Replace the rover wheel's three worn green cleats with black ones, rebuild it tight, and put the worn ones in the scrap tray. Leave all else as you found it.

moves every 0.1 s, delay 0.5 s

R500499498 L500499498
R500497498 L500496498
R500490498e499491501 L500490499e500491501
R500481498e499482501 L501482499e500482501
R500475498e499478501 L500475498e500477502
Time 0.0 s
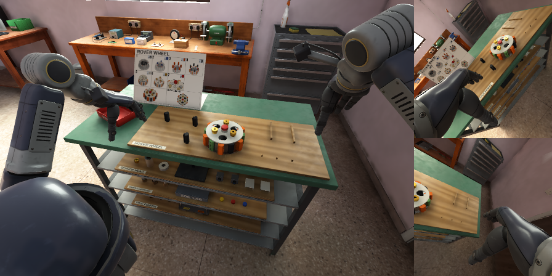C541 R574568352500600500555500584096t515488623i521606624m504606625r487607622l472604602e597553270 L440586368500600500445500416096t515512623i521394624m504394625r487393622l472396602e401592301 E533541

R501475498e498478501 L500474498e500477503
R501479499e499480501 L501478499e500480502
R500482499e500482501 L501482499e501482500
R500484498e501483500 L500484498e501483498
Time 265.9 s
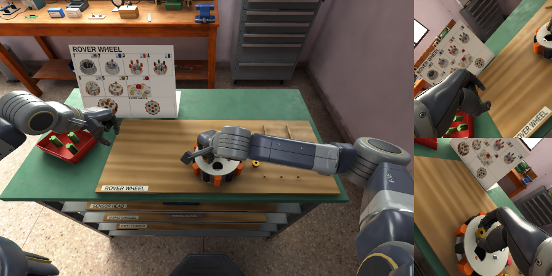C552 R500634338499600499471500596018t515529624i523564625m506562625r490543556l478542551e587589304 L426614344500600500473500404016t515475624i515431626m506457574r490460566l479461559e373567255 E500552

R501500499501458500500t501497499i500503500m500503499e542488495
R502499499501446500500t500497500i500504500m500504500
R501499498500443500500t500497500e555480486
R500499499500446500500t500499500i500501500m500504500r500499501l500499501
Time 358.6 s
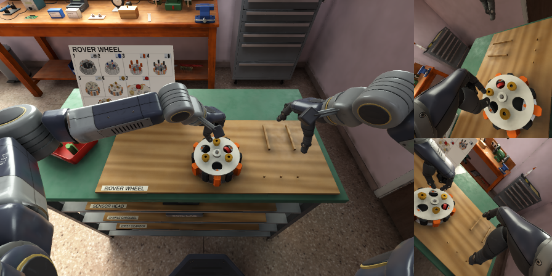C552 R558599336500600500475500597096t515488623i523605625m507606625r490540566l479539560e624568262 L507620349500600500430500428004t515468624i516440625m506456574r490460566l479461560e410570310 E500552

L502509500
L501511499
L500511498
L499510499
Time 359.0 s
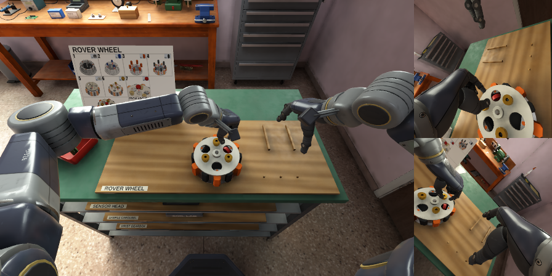C552 R558600336500600500475500597096t515488623i523605625m507606625r490540566l479539560e624569261 L516624349500600500426500432007t515470624i515437625m506456574r490460566l479461560e420571314 E500552

L499508499
L499505499
L499502499
hold
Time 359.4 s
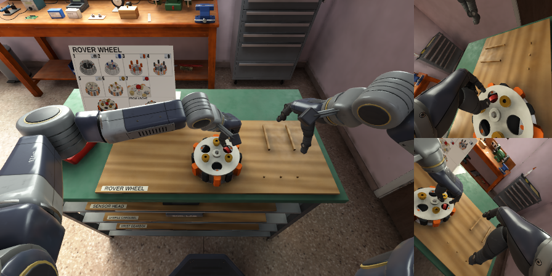C552 R558600336500600500475500597096t515488623i523605625m507606625r490540566l479539560e624569261 L518629349500600500426500433007t515470624i515437625m506456574r490460566l479461560e421574314 E500552

hold
hold
hold
hold
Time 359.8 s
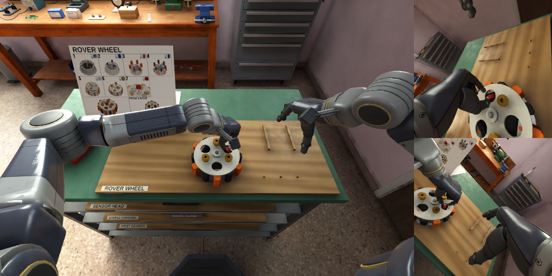C552 R558600336500600500475500597096t515488623i523605625m507606625r490540566l479539560e624569261 L518632349500600500426500433007t515470624i515437625m506456574r490460566l479461560e421576314 E500552

L498499499
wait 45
L500502499
L500504499
L500505499500501500500
L499505499
L499505499
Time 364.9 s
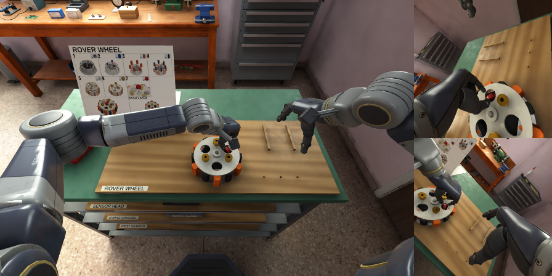C552 R558600336500600500475500597096t515488623i523605625m507606625r490540566l479539560e624569261 L518632349500600500426500433007t515470624i515437625m506456574r490460566l479461560e421576314 E500552

L499505499
L500503499
L501500500t500498500i500501500
Lt501495499i501503499l500500499
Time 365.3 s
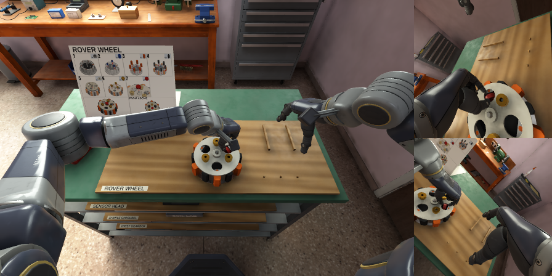C552 R558600336500600500475500597096t515488623i523605625m507606625r490540566l479539560e624569261 L518634349500600500426500433007t515470624i515437625m506456574r490460566l479461560e421577314 E500552

L500500500t501491498i501507498m500500497r500500497l500500498
L500501500t501489497i501510497l501500497
Lt499502501i499498501m500500501r500500501l500500501
L499501499t500502501i500496501m500500502r500500502
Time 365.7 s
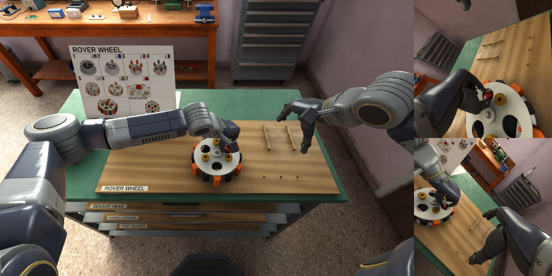C552 R558600336500600500475500597096t515488623i523605625m507606625r490540566l479539560e624569262 L518636350500600500426500433008t515470624i515437625m506456574r490460566l479461560e422579313 E500552

Lt500499500i500499500m500500499r500499500l500499500e501498501
L499501499t500503501i500498501m500500501r500500501l501500501
L499500499m500500501
L499501499i499497501
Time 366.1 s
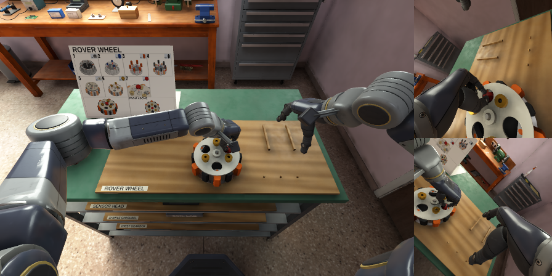C552 R558600336500600500475500597096t515488623i523605625m507606625r490540566l479539560e624569261 L519636350500600500426500433000t516461623i516444623m506456572r490460564l479461557e422579313 E500552

Lt500502500i499498501
Lt500502500
L499499499i499497501
Lt500502500
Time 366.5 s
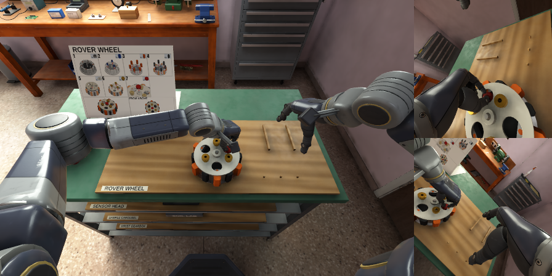C552 R558600336500600500475500597096t515488623i523605625m507606625r490540566l479539560e624569261 L518637350500600500426500433001t515464624i516440625m506456573r490460565l479461559e422578314 E500552

Lt500502500
hold
Lt500502501i499497501
Lt500503501
Li499496501
Li499496500
hold
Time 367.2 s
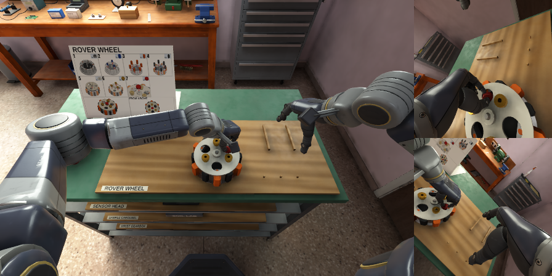C552 R558600336500600500475500597096t515488623i523605625m507606625r490540566l479539560e624569262 L518636350500600500426500433004t515467624i516440625m506456574r490460566l479461560e422578314 E500552

hold
Li499496501
Lt500504501
hold
hold
hold
hold
Li499495501
hold
Lt499505501
hold
hold
hold
hold
hold
hold
Lt499506501i499494501
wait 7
Lt499507501
hold
hold
hold
L499501499
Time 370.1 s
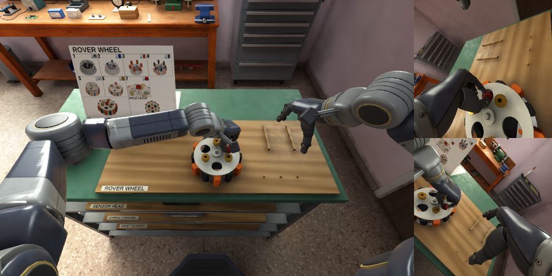C552 R558600336500600500475500597096t515488623i523605625m507606625r490540566l479539560e624569262 L518636350500600500426500433005t515468624i515439625m506456574r490460566l479461560e422578314 E500552

Li498493501
hold
hold
Li498493502
hold
hold
hold
Li499493501
hold
Li499492501
hold
hold
hold
Lt499507502
hold
hold
hold
Lt500507501
hold
hold
Li498492501
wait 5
Li498493502
hold
hold
hold
hold
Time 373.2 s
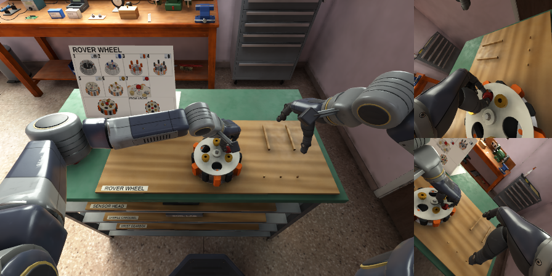C552 R558600336500600500475500597096t515488623i523605625m507606625r490540566l479539560e624569262 L519636350500600500425500433005t515468625i515439625m506456574r490460566l479461560e422578314 E500552

Lt500507501
hold
hold
Li498492501
hold
hold
hold
Lt500506501
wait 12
Li498492500
hold
hold
Lt500501500i499497500
Lt501495499i501504500m500500498r500500498l500500498
Lt501490497i501509498m500500497r500500497l500500497
Rt500514502i500492501m500492500 L499499499t501490497i502510498m500500497
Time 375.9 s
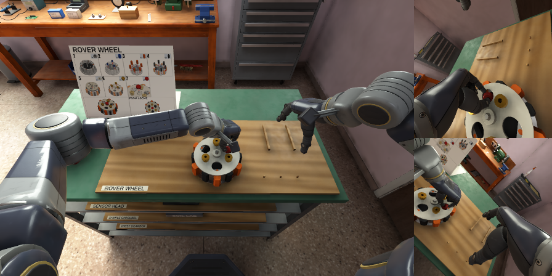C552 R558600336500600500475500597096t515488623i523605625m507606625r490540566l479539560e624569262 L518636350500600500426500433005t515468624i515439625m506456574r490460566l479461560e422578314 E500552

Rt500519502i500488501m500487500 L499494499t500495499i501505499m500500497r500500497l501500497
Rm500487500 L499490499t500499500i500501500
Rt500512500i500495498m500488500 L499487499t500508502i499492502m500500501r500499500l501500500
Rt500512500i501494499m500488500 L499483499t499517502i498485502m500501503r500500502l500500503
Rt500512500i500490500m500488500 L497475499t499519502i498483502m500501504r500499503
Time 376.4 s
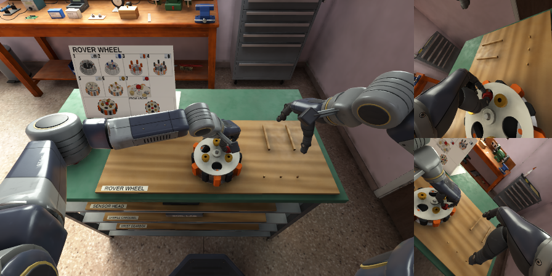C552 R558600336500600500475500597096t515488623i523605625m507606625r490540566l479539560e624569262 L518637350500600500426500433000t516464623i516441624m506456573r490460565l479461558e422578314 E500552

Rt500510500i500488500m500488500 L488472498500498500500m500500502r500500502l500500503e490484500
Rt500502500i500489500m500494500 L470479497500495500500r500500502e474487492
Rt500502500i500494500m500495500 L453487496500492500500i500498500l500500501e462494483
Ri500495500m500496500 L443492496500490500500e455499475
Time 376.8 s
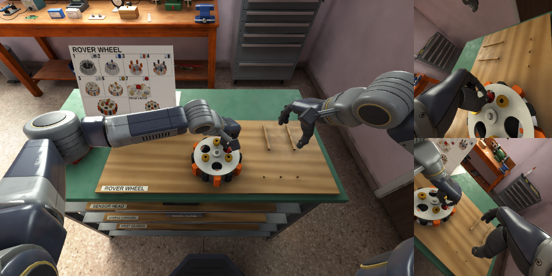C552 R558600336500600500475500597069t515507624i523592626m506591625r490540566l479539560e624569262 L518633350500600500426500433000t516461623i516444624m506456570r490460562l479461556e422577314 E500552

R495501500500502500500i500499500m500499500 L440494495500489500500e455499470
R490504502500505500500t501508499i500496499m500496499r500500498l500500499 L440495495499490500500e457498466
R480510506500510500500t501502500i500498500m500499500r499500500l501500500 L440495495499490500500e459496462
R467518512500518500500t501507498i500495499m500496499r500500499l500500499 L439495495500489500500e464497459
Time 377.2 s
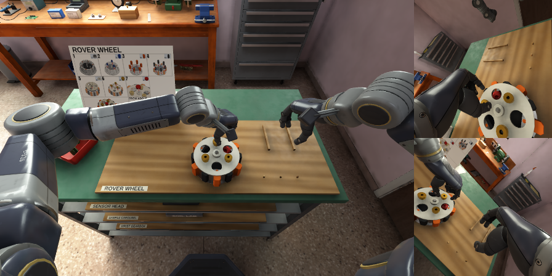C552 R558600336500600500475500597044t515519624i523579626m506577625r490540566l479539560e624569261 L512623349500600500428500430022t515479625i515427626m507457574r490460565l479461560e416571313 E500552

R456524516500524499500t500497500i500500501m500501500r500500501l500500501 L439495496500489501500e467497457
R449527518500527499500i500501500 L439495496499490501500e472497456
R446528519501529500500m500502501 L439494495499490500500e476496454
R446528519501530500500 L440494495500489500500e480496454
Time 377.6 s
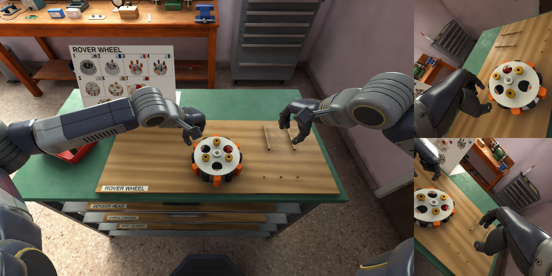C552 R557601336499600500479500598038t515521624i524575625m506574625r490540565l479539559e624568264 L487620348500600500440501420023t515480625i515427626m507456574r490460566l479461560e396571300 E500552

R449527518500529500500 L442494495500489500500e486495459
R452526516500527500500 L447494495500491500500e490496463
R461522513501522500500 L458495496500493501500e493497471
R475514508501514500500 L473497497500495501500e497497484
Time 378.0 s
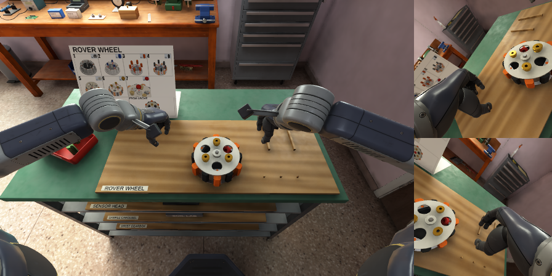C552 R539611343500600499512501599035t515523624i524573626m506573624r490540566l478539560e610569291 L460618347500600500454500411023t515480625i515427626m507456574r490460566l479461560e381570280 E500552

R487507504500508500500 L486498498500497501500
R496503501 L495498499
R499501500
L501500499
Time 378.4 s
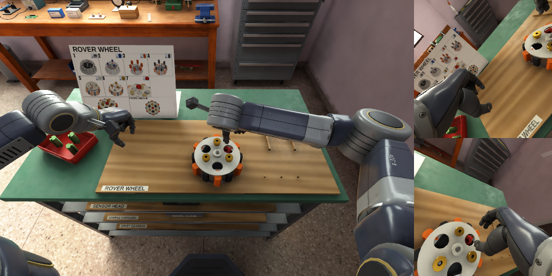C552 R517623352500600500553500585038t515521624i524574625m506574625r490540566l478539560e579575313 L435615345501600500468501405023t515480625i515427626m507456574r490460566l479461560e374568260 E500552

hold
hold
R501499498
hold
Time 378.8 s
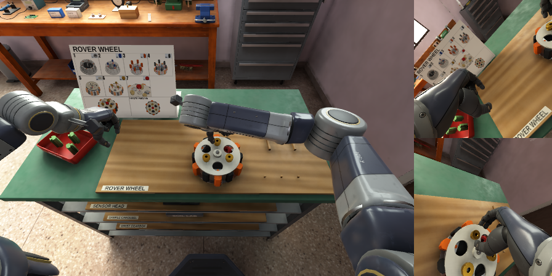C552 R509627355500600500565500576038t515521624i524574625m506573625r490540566l478539560e568578316 L426614344500600500473500404023t515480625i515427626m507456574r490460566l479461560e374567255 E500552

hold
L503499499
hold
L502499499
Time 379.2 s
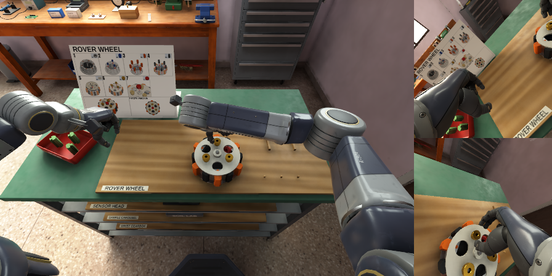C552 R509627355500600500565500576038t515521624i524574625m506573625r490540566l478539560e567578316 L426615344500600500473500404023t515480625i515427626m507456574r490460566l479461560e373567255 E500552

hold
hold
R501503500t500504500i500496500m500496500
R501508500t500507499i500497499m500497499l500500499
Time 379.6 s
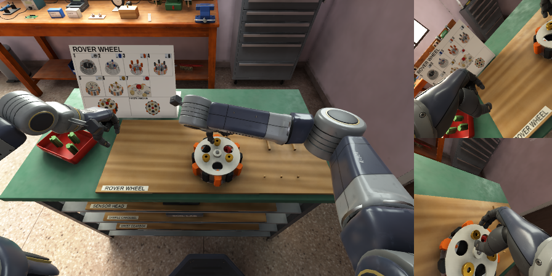C552 R509627355500600500565500576038t515521624i524574625m506573625r490540566l478539560e567578316 L426615344500600500473500404023t515480625i515427626m507456574r490460566l479461560e373567255 E500552

R501511499t500503500i500498500m500497500
R501512499t500505499i500498500m500497499
R501510499t501513497i499493499m500493498r500501498l501501498
R501508499t500503500i500494500m500496500r500500501l501500500
R501505499t500495501i500497500m500497501r500500501
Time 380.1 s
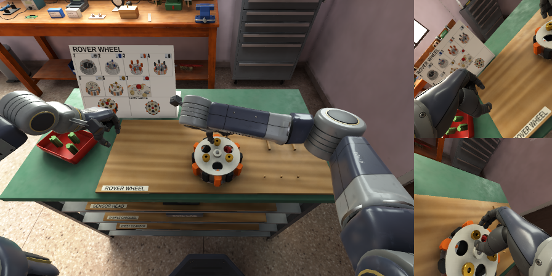C552 R509628355500600500565500576036t515521624i524573625m506573625r490540566l478539560e567578316 L427615344500600500473500404023t515480625i515427626m507456574r490460566l479461560e373567255 E500552

R502503500t500499501i500502501m500501501r500500501
Rt501511498i500497499m500496499r500500498l500500499
Rt502523493i499490497m499491496r500500497l500500497
Rt502523492m499490496r500500497 L501499498
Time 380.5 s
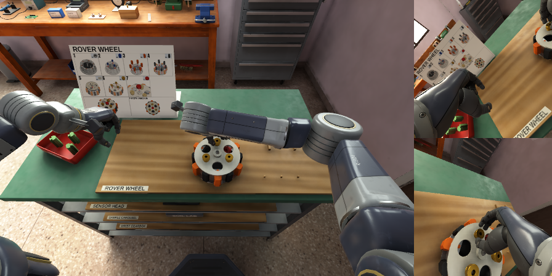C552 R509633355500600500565500576024t515529623i523568625m506567624r490540565l478539559e567581315 L427615344500600500473500404023t515480625i515427626m507456574r490460566l479461560e373567255 E500552

Rt503523492i499490497m499490496r500500497l501501497
Rm500490496r500500497
Rt503523492i498488497m500489496r500500497l501501498
Rt503524491i498489497r500500497l500500498
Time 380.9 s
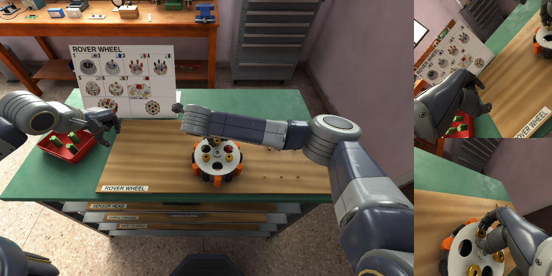C552 R509634355500600500565500576023t515528624i523566625m506565625r490540566l479539559e567581315 L427615344500600500473500404023t515480625i515427626m507456574r490460566l479461560e373567255 E500552

Rl500500498
R501499499501498500500m500490496r500501497l500500498
R501499499501486500500
R501499499500473500500e525492496
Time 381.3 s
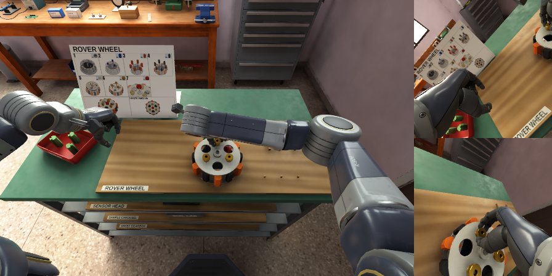C552 R509634355500600500565500576018t515531624i524564624m506564624r490540562l479540555e567581315 L427615344500600500473500404023t515480625i515427626m507456574r490460566l479461560e374567255 E500552

R501499499500467500500r499501499l500501499
R500499500500465501500
R500499500500465501500t497524491m500492496r499501499e533491489
R500499500500467500500
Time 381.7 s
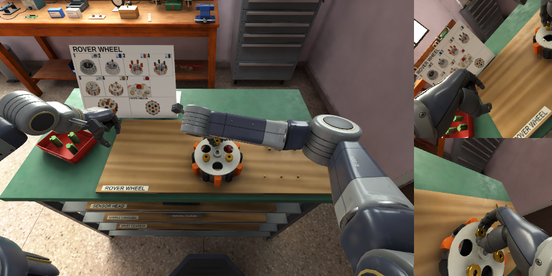C552 R509634355500600500564499577018t515530624i523564625m506563624r490540559l479540553e568581315 L427615344500600500473500404023t515480625i515427626m507456574r490460566l479461560e374567255 E500552

R500499499500479500500
Rt497524491r500502499l500501499
R500499500
Rt497521493i499490497m501493497
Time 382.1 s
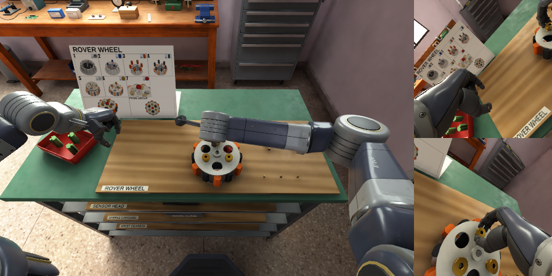C552 R509635355500600500523500597017t520531624i523564625m506562624r490541557l479541551e580579312 L427615344500600500473500404023t515480625i515427626m507456574r490460566l479461560e373567255 E500552

Rt498517495i499492498m500494498
R500499500500502500500t500506498i499497499m500497499r500499500
R500499500500506500500t502500500i499501500m499500500
R501500500500518500500t502499500i500503500m500502500e484504507
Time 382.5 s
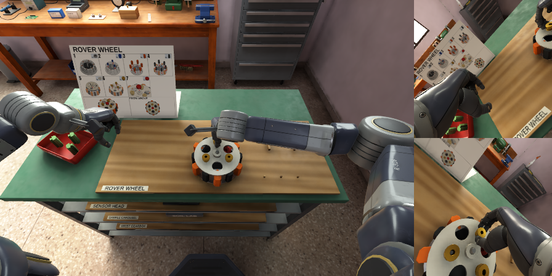C552 R509635355500600500492500600017t517531624i523564625m505562624r490542556l478541551e588576309 L426615344500600500473500404023t515480625i515427626m506456574r490460566l479461560e373567255 E500552

R501500499500530500500t500504499i500500501m501500500r500498510l501497509
R500500499500536500500t501515497i500495499m501495499r500498508l501497507e466508512
R499500499500534500500t503524493i499489497m500490497r500499504l501499504
R499499499501521500500t504528490i498488496m499488495r500500497l500501498
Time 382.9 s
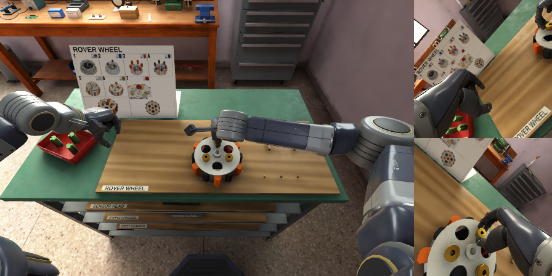C552 R509634355500600500493500600019t515530624i524564625m506563625r490543556l478542550e587577309 L427615344500600500473500404023t515480625i515427626m507456574r490460566l479461560e373567255 E500552

R500499499501508500500t505527490l501501498
Rt506527490i498488496m500488495r500500497l500501498
Rr500501497l500501498
hold
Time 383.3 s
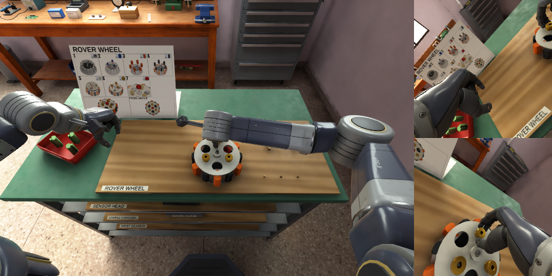C552 R509634355500600500532500595020t513528624i524564625m506564625r490540563l479539557e577579313 L426615344500600500473500404023t515480625i515427626m507456574r490460566l479461560e373567255 E500552

Rr500501498l500501498
hold
R500499500500498500500
R500499500500486500500r500501498l500500499
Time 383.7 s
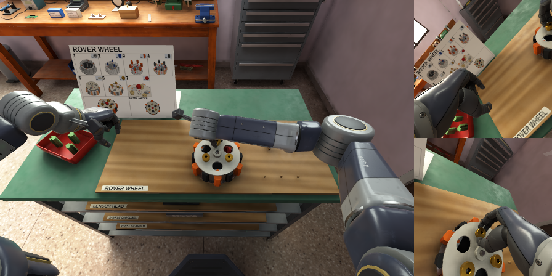C552 R509634355500600501549499587017t513531624i523563625m506563625r490541560l479540555e572581314 L427615344500600500473500404023t515480625i515427626m507456574r490460566l479461560e373567255 E500552

R500499500500472500500e525491494
R499499499500466500500
R499499499500465501500
R499499499500465501500e531492487
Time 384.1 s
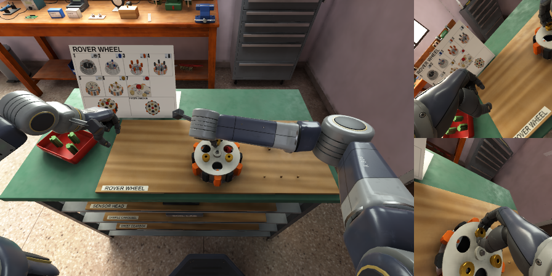C552 R509634355500600501549499587017t513530624i524563625m506563625r490542557l478542552e572581314 L427615344500600500473500404023t515480625i515427626m507456574r490460566l479461560e373567255 E500552

R499499499500467501500
R499499499500480501500
hold
R498499499501499500500
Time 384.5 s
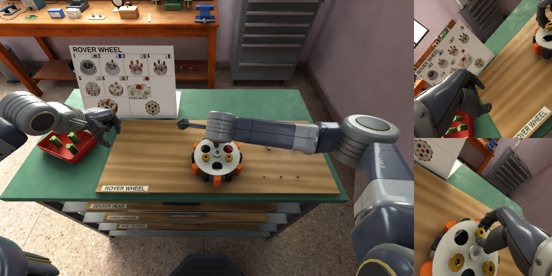C552 R509635355501600500511500599017t514530624i523563625m506562624r490542556l478542551e581578311 L426615344500600500473500404023t515480625i515427626m507456574r490460566l479461560e373567255 E500552

hold
hold
R499500499499484501500e508490497
R499500498499467500500t503526491i499489497m499490496e516476495
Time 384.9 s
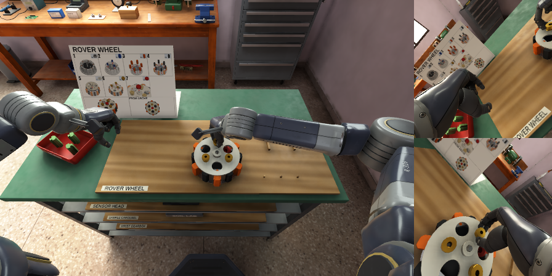C552 R509634355500600500474500596017t515530624i523563625m506562624r490542556l478542551e592575306 L426615344500600500473500404023t515480625i515427626m507456574r490460566l479461560e373567255 E500552

R499500498500462500500
R499500498500465501500t503524492m500491496
R499500498500468501500
R499500498500469500500
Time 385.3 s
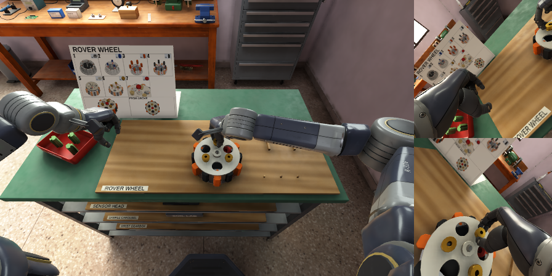C552 R509635355500600501470500595017t515530624i523563625m506562624r490542556l478542551e592575306 L426615344500600500473500404023t515480625i515427626m507456574r490460566l479461560e373567255 E500552

R499500498500468500500t502523492i498490497
R499499498500466501500e491526501
R499500498499464501500e484529504
R499500497499462500500
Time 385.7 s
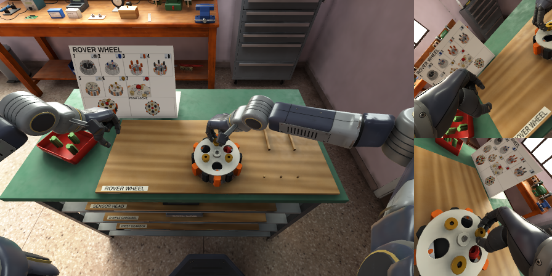C552 R509635355500600500425500566017t515531624i524564625m506562625r490542556l478542551e597567304 L426615344500600500473500404023t515480625i515427626m507456574r490460566l479461560e373567255 E500552

R499500497500455499500
R500500497500448499500e454497525
R500500497499444500500
R500500497499442500500
